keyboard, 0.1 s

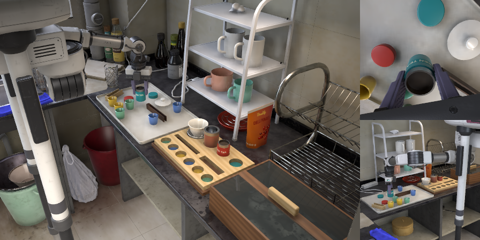R -189 713 1455, 0 100 0, 99 0 -13, 44. Base. Camera 784, 0 51 86, 100 1 0

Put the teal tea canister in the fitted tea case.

> d7 r19 s8 x10
